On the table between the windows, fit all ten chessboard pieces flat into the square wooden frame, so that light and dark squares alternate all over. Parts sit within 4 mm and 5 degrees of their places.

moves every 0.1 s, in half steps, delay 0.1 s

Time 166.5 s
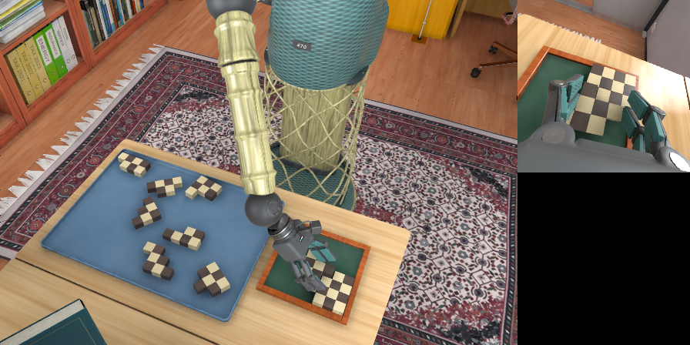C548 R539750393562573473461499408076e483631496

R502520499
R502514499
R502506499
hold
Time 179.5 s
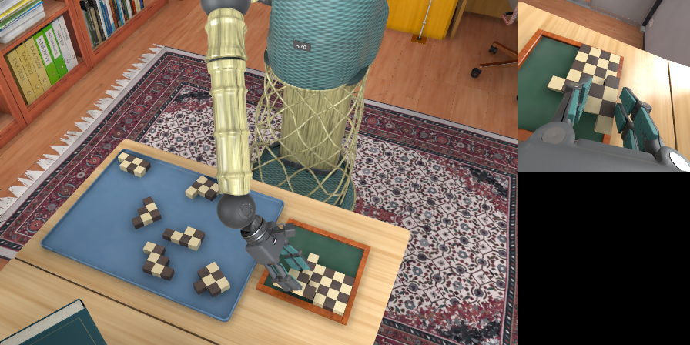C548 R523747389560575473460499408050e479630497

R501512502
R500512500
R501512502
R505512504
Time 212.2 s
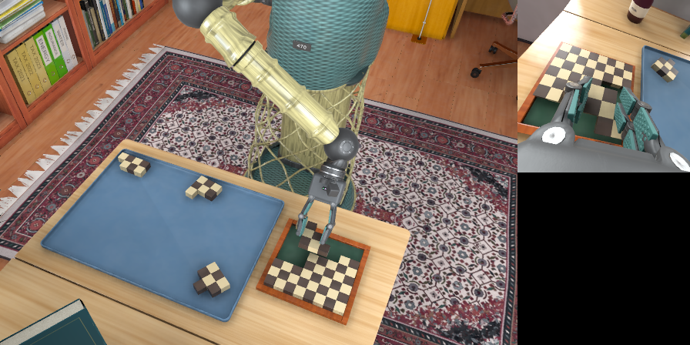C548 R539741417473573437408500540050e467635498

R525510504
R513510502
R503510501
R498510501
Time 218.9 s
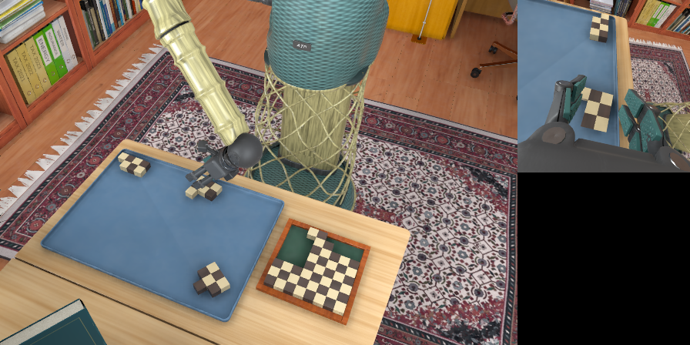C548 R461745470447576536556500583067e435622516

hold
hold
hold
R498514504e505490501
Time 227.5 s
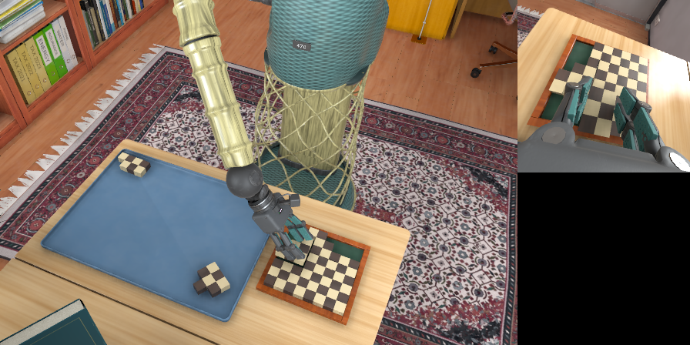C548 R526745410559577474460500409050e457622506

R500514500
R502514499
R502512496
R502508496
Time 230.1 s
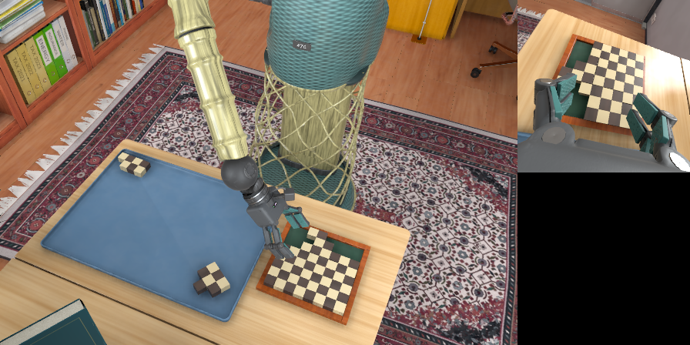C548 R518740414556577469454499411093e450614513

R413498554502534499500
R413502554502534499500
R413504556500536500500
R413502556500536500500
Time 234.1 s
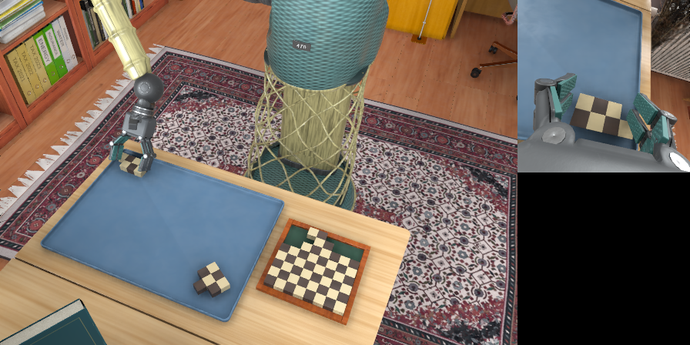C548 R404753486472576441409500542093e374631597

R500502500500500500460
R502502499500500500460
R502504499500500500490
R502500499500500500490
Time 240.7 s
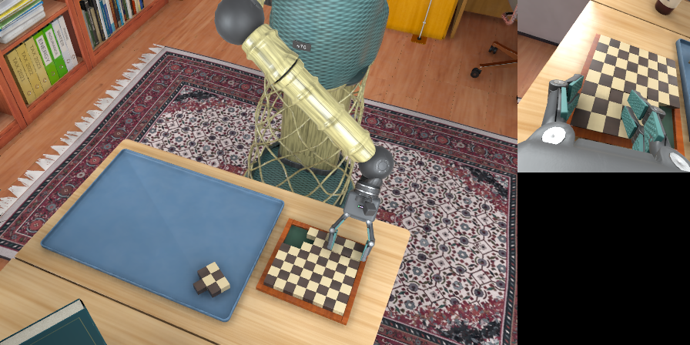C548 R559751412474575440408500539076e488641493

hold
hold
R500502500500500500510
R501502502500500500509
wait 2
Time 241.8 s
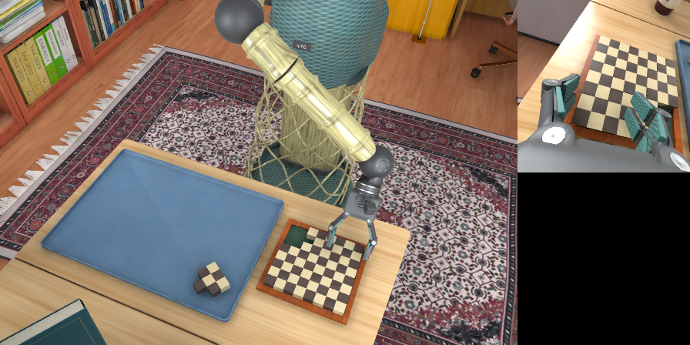C548 R559749412474575440408500539093e487639494

R476456495500504500500
R452462489500508500500
R429470482500514500500
R412484478500516500500
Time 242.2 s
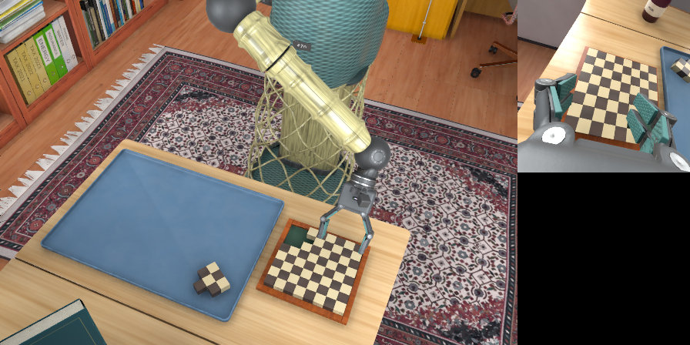C548 R549740409470575441411500545093e480634496

R404496476500518500500
R400502476500520500500
R401502478499520503500
R400502476499520503500
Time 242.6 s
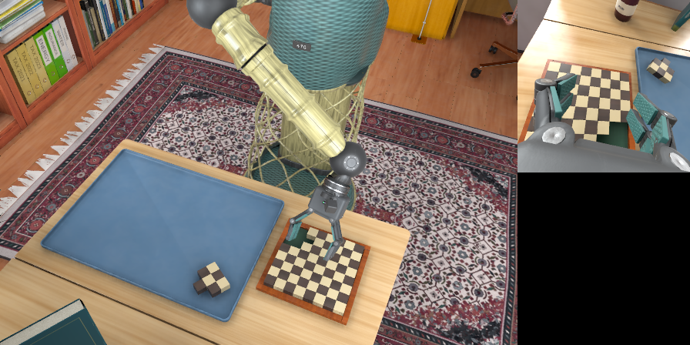C548 R527739404462575446418500557093e469633498

R402502477498520501500
R402502477498520501500
R401502478500520500500
R401502478500520500500e467496510
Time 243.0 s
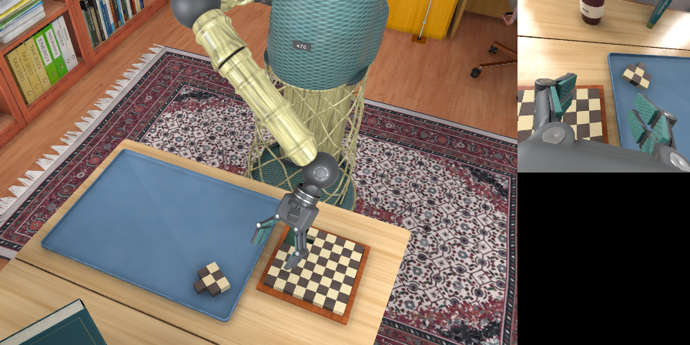C548 R505740399454575452428500569093e460635500

R400500476499520503500
R402502477499520503500
R402504477498520501500
R413510479500516500500
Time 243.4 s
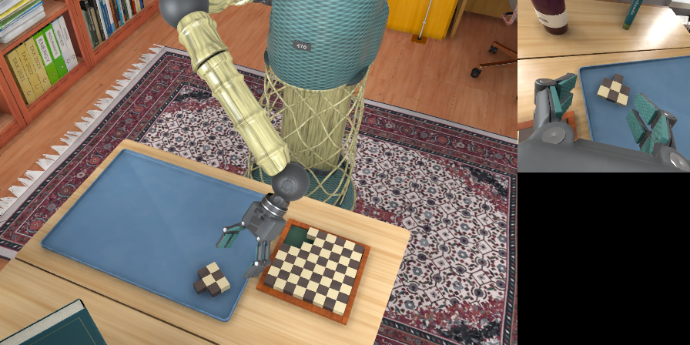C548 R483739394447574459439500579093e453637501

R425516484500514500500
R443522487498510501500
R462528490
R479528496
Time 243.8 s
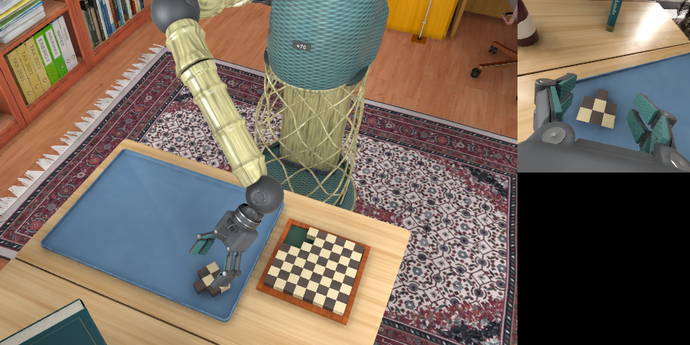C548 R470744391444574463445500584093e449642501

R490522499
R497512499
hold
hold
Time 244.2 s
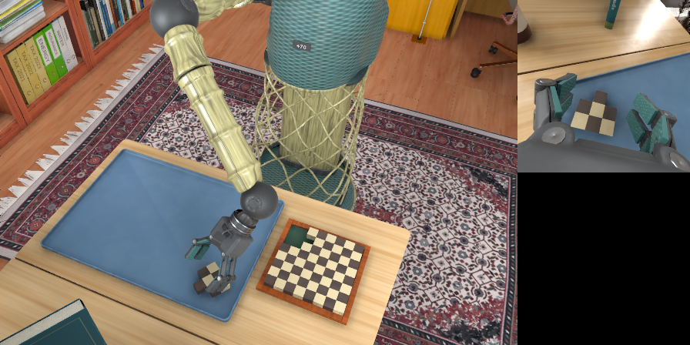C548 R468747391444574463445500584093e449644501

R501502502500502500500
hold
hold
R505514501
R509524504
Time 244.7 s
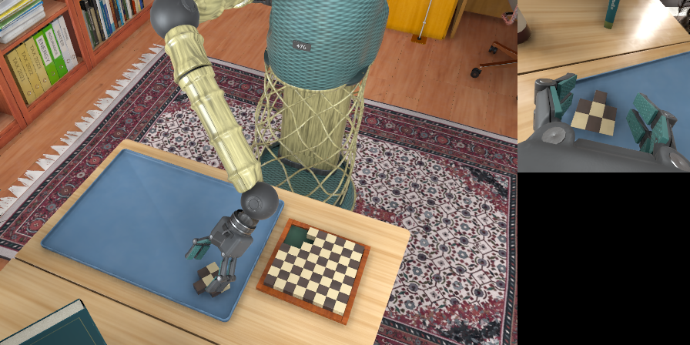C548 R468747391444574463446500584093e449645500

R508528502
R503522501
R501514502
R500508500500502500500
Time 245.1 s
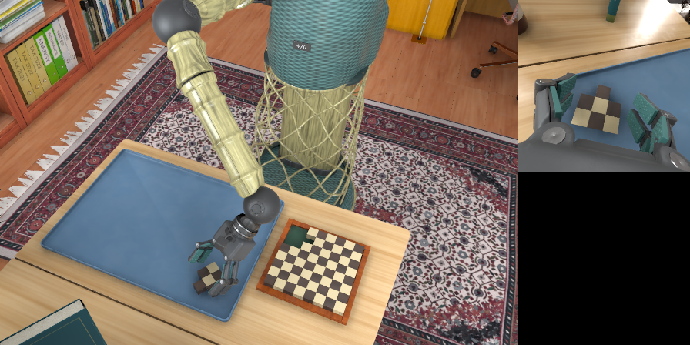C548 R470752391444574464446500584093e450647499

hold
hold
R500502500500500500460
R500500500500500500460
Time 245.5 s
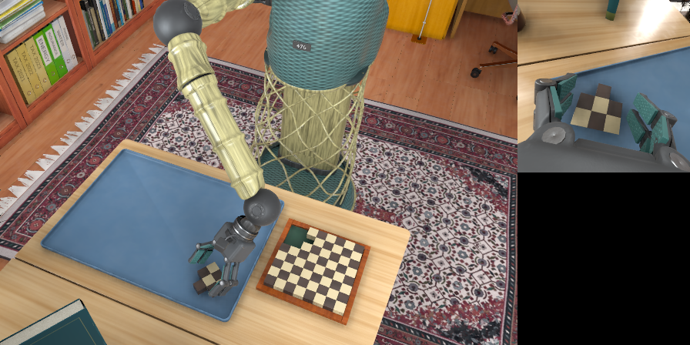C548 R470753391443574464447500585092e450648499

R500502500500500500460
R500502500500500500490
R500500500500500500490
R500490500500500500490
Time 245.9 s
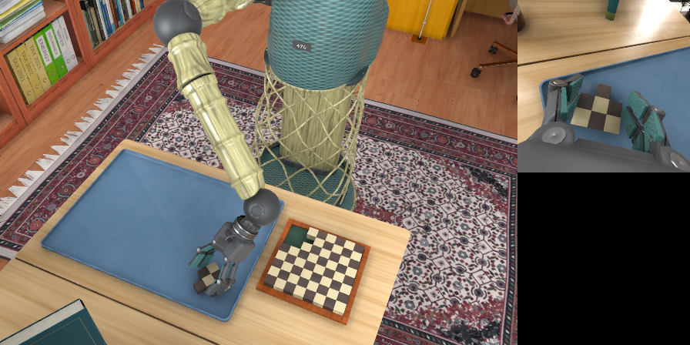C548 R470753391443574464447500585076e450648499

R503476501
R504462502500498500500
R508456505500494500500
R518464510500486500500
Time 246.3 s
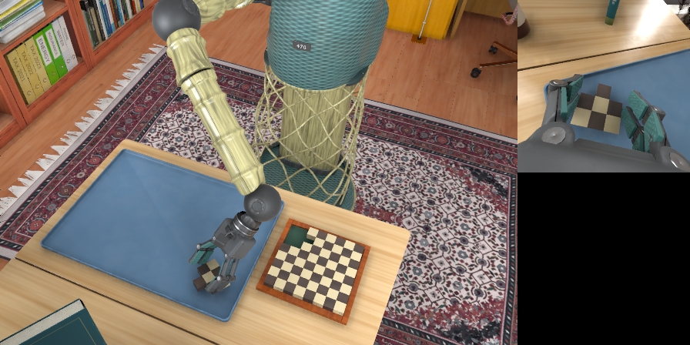C548 R470746392444574463446500584076e449643501

R527476514500478500500
R531486517500470500500
R531492517500466500500
R532496518500464500500
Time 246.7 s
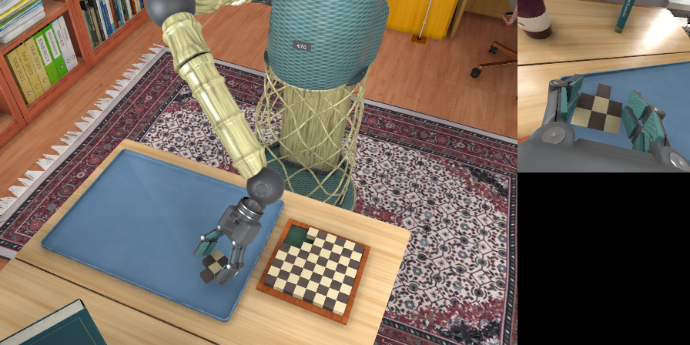C548 R476741395451574453431500572076e445636505

R532498518502464499500
R534500517502464499500
R534502517499462498500
R532502518499462498500
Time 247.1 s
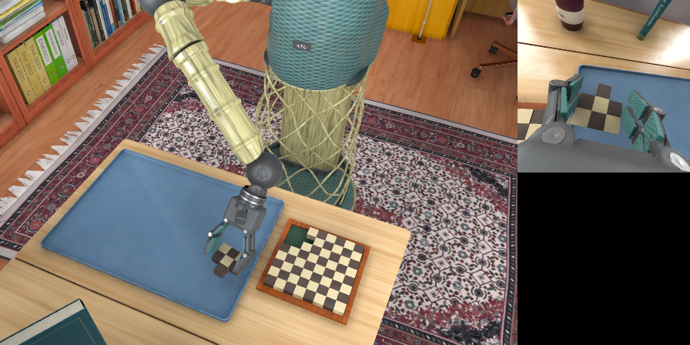C548 R483740398466574442414500550076e439632509

R532500518500462500500
R534500517500464500500
R534502517502464499500
R533502520502462499500
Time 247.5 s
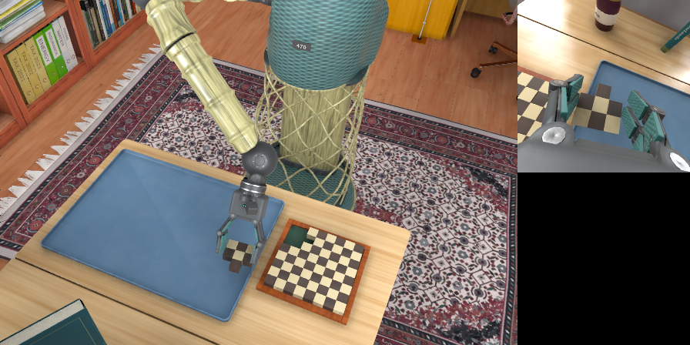C548 R491740402483574435403500524076e434630513

R532502518499462498500
R535502519499464498500
R532502518502464499500e491476517
R535502519502462499500e495474515
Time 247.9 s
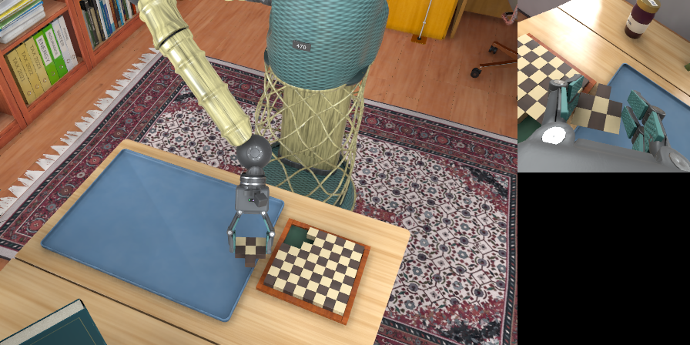C548 R498740407502574433400500496076e430629516

R533502520500462500500e498474513
R532502518500464500500e506470510
R533502520500464500500e515462510
R533502520500462500500
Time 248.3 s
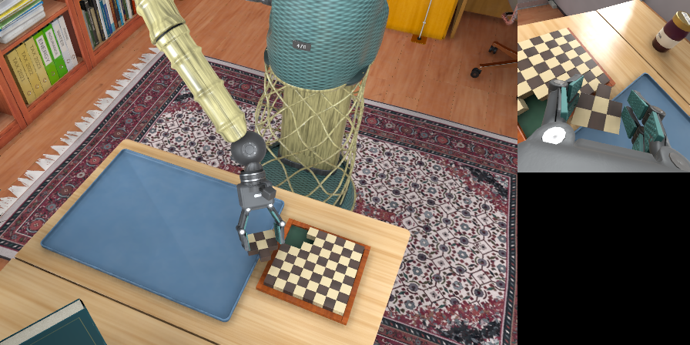C548 R505740410521574436405500468076e430625517

R533502520502462499500
R533502520502464499500
R533502520500464500500
R533502520500462500500
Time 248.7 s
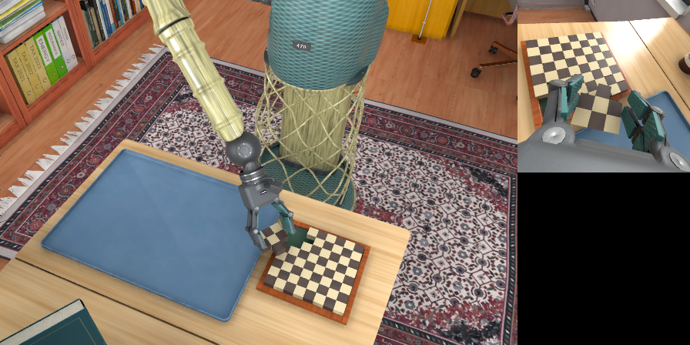C548 R513740415538574445418500443076e439617516

R533502520502462499500
R531502521502464499500
R533502520500464500500
R530504519500466500500
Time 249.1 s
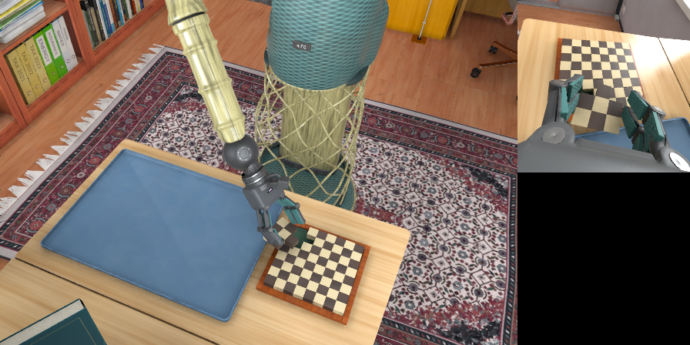C548 R520740419553574458437500422076e452611514

R527504519500470500500
R530504519500474500500
R530504519500478500500
R525508515500486500500
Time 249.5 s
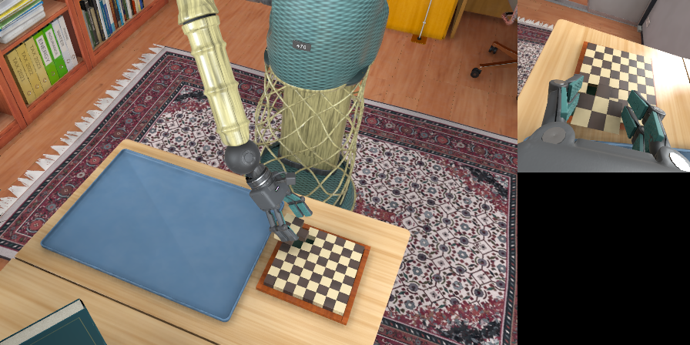C548 R526741424561574470456500410076e458610512

R521510511500494500500
R510510506
R503510501
R500510500
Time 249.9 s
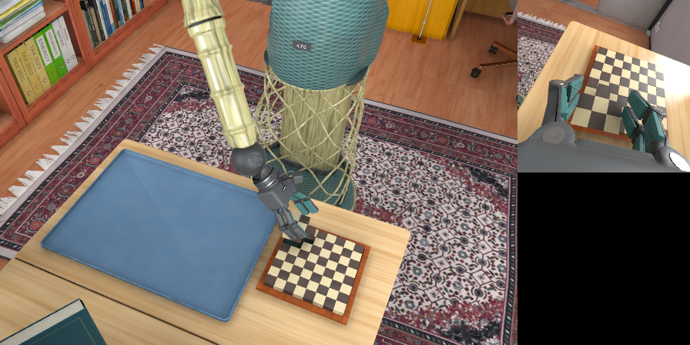C548 R530742425562574473460500408076e459612511

R500510500
R501508502
R501506502
R500504500
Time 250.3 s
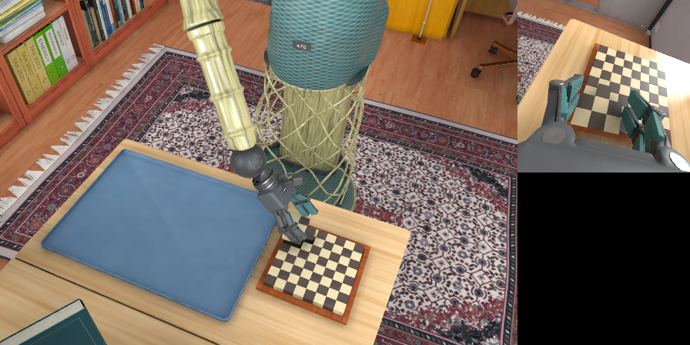C548 R530744425562574473460500408076e458613510

R500504500
hold
hold
hold
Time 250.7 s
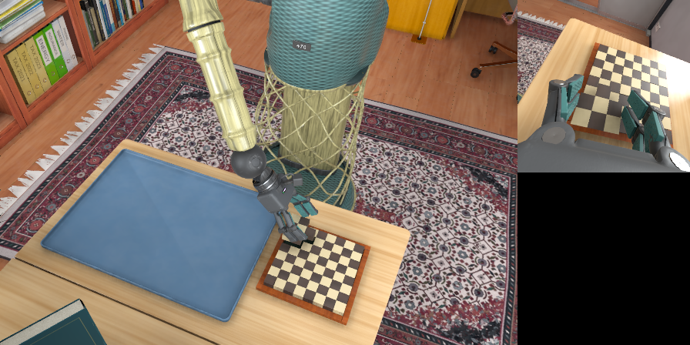C548 R530744425562574473460500408076e458613510

R502508499
R502512499498500501500
R501514497
R499510498
hold
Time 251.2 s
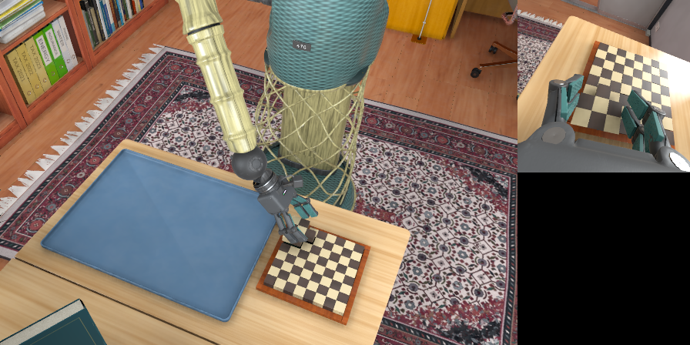C548 R530747425561574472460499408076e458615509

hold
hold
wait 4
R501508502
R501512502
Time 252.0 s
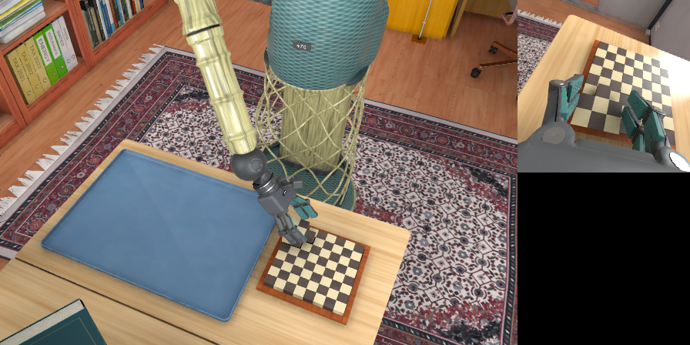C548 R530747425561574472460499408076e457615509

R500510500
hold
hold
hold
hold
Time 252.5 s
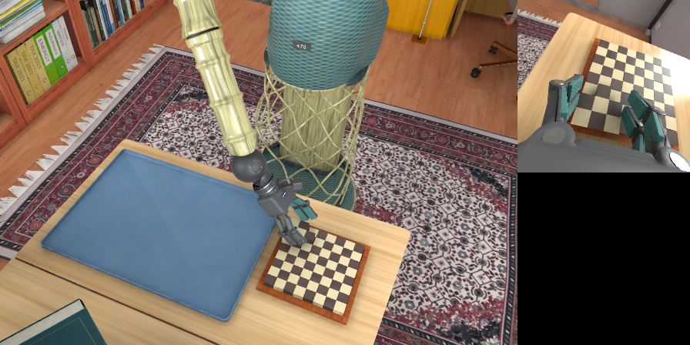C548 R530748425561574472460499408076e457616509

R500506500
R500508500500502500500
R503508498
R505504497
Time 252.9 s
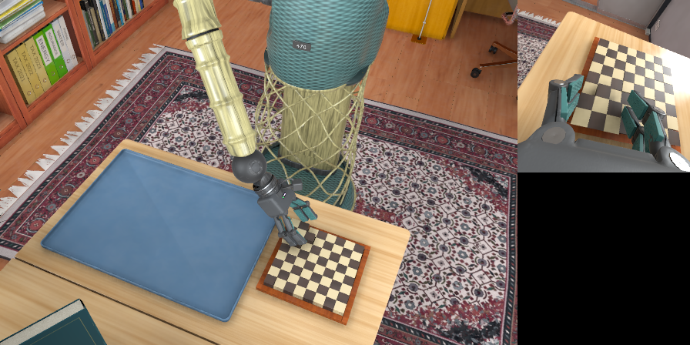C548 R530749425561574472459499409076e457617508

R503506498
R502508499
R500510500
R500508500
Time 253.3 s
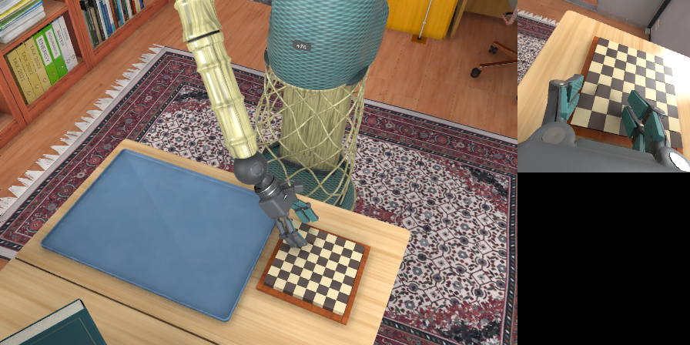C548 R530751425561574472459499409076e457618508

R500506500
R503504501
hold
hold
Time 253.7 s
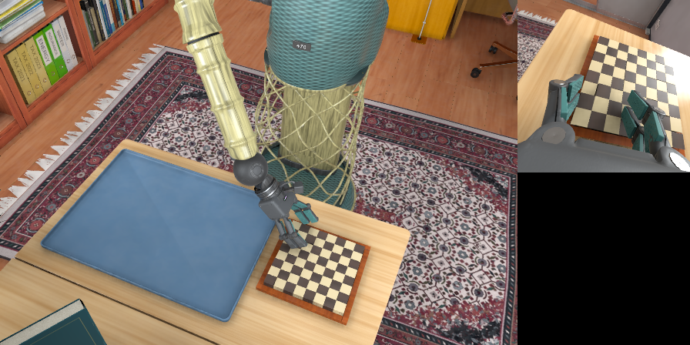C548 R531751425561574472459499409076e457619507

hold
R500502500500500500510
R500502500500500500509
hold
hold
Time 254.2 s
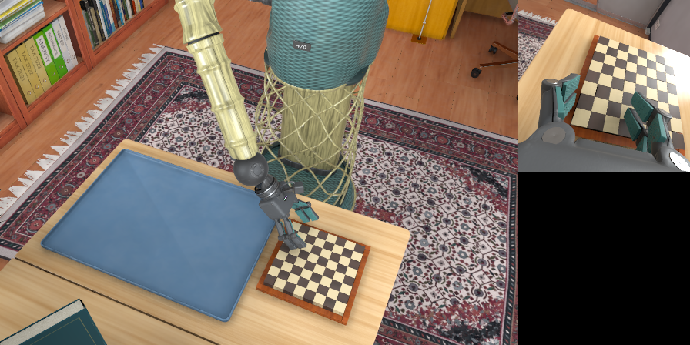C548 R531751425561574472459499409085e457619507

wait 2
R500492500
R500478500500500500527
R500460500
R501444502
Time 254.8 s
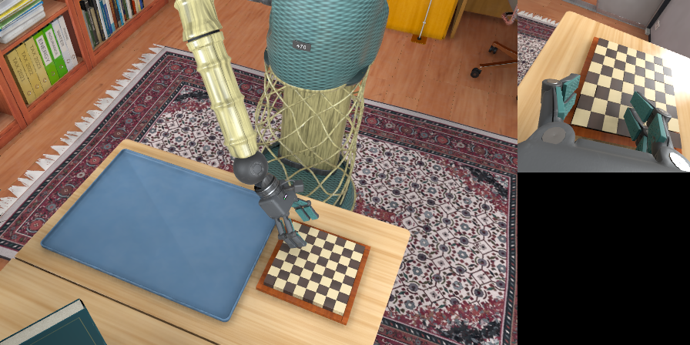C548 R531748425561574472459499409093e458615509

R497428507
R492418514
R486424524
R479438536
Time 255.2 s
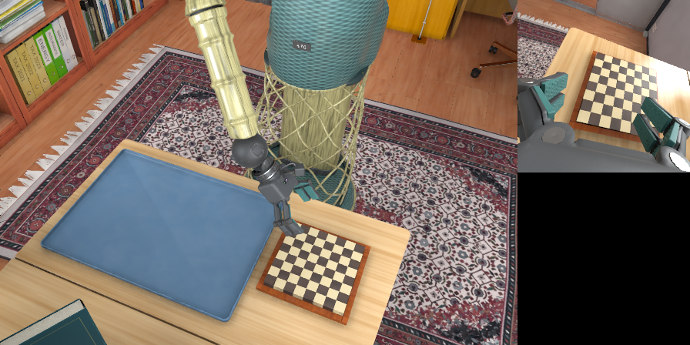C548 R529731427561574471459499409112e461600518

R473464549
R466482557
R466494557
R471500552
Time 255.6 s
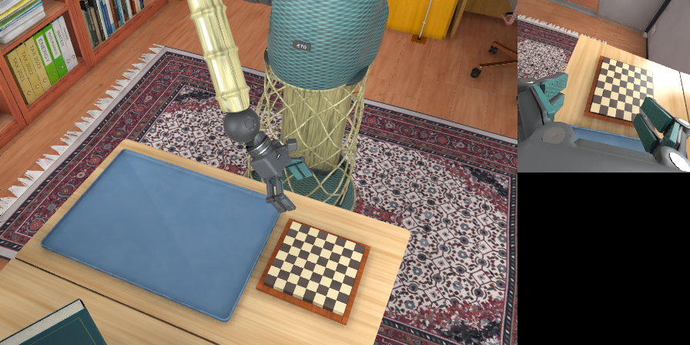C548 R523724438561574471459499409112e452593527

R480504540
R484504528
R492504514
hold
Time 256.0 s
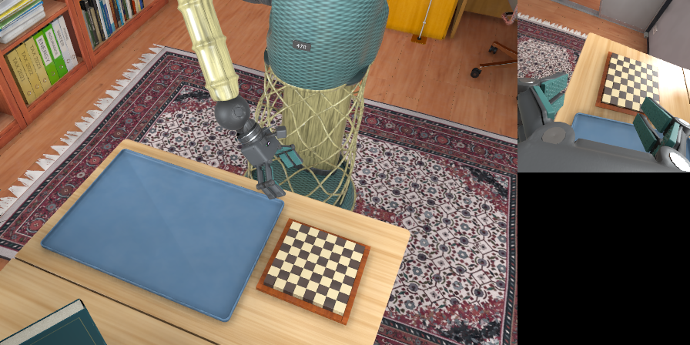C548 R518724446561574471459499409112e447592531

hold
hold
hold
hold
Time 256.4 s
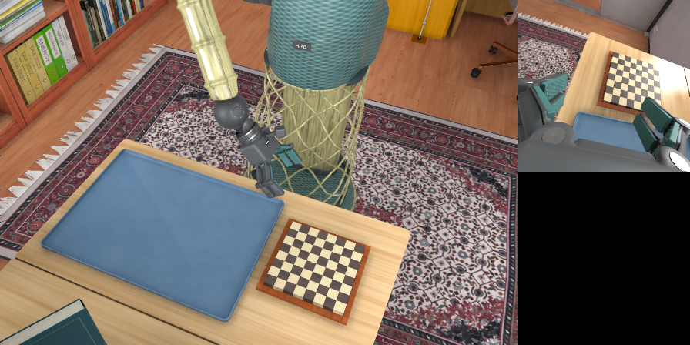C548 R519724446561574472459499409112e447592531

hold
hold
hold
hold
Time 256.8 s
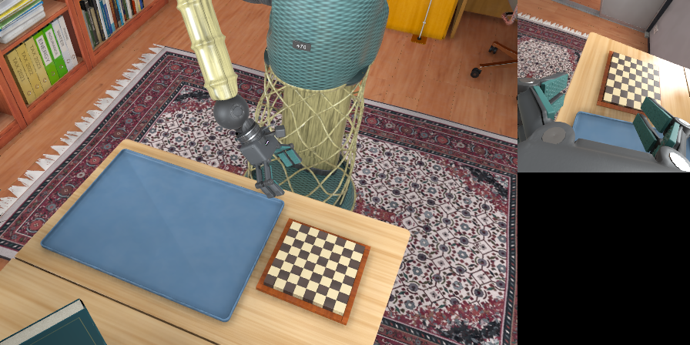C548 R519724446561574472459499409112e447592531

hold
hold
hold
hold
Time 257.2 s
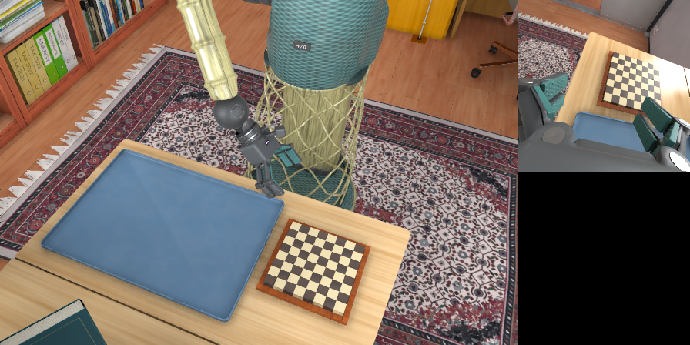C548 R518724446561574472459499409112e447592531

done
